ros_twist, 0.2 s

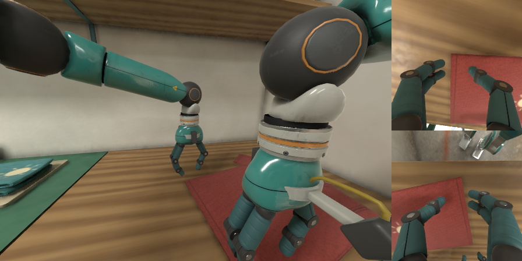R 352 -27 85, 0 0 -100, -54 84 0, 43, tips 0 -31 146, 12 29 147, -12 29 147. L 565 165 60, 0 1 -100, 66 -75 -1, 44, tips 0 31 146, 12 -30 147, -12 -30 147. Base. Head 18 14. Camera 197 28 286, 92 29 -24, 30 -95 0

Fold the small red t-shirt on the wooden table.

right_twist: {linear: {x: -0.010, y: -0.017, z: -0.074}, angular: {x: 0.00, y: 0.01, z: 0.26}}
right_gripper: {position: 0.044}
right_thumb: {thumb_x: 0.000, thumb_y: 0.000, thumb_z: 0.000}
right_index: {index_x: 0.000, index_y: 0.000, index_z: 0.000}
right_middle: {middle_x: 0.000, middle_y: 0.000, middle_z: 0.000}
left_twist: {linear: {x: 0.007, y: -0.002, z: -0.032}, angular: {x: 0.00, y: 0.00, z: 0.00}}
left_gripper: {position: 0.045}
left_thumb: {thumb_x: 0.000, thumb_y: 0.000, thumb_z: 0.000}
left_index: {index_x: 0.000, index_y: 0.000, index_z: 0.000}
left_middle: {middle_x: 0.000, middle_y: 0.000, middle_z: 0.000}
cmd_vel: {linear: {x: 0.000, y: 0.000}, angular: {z: 0.00}}
head: {pan: 0.00, tilt: 0.00}
